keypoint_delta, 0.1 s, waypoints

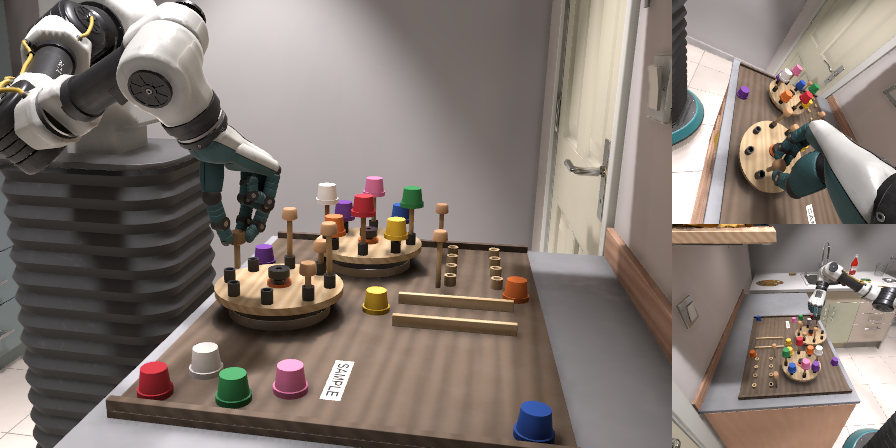R -118 222 782, 0 100 0, 66 0 75, 12, tips 15 31 124, 24 58 125, 6 58 125, -10 42 56, -22 42 51. Base. Camera 350, 0 26 96, 100 0 0

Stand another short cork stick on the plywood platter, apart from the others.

R497506498507500509492500491t500510497i499497499m500494497r500500500l501500500 B500500500
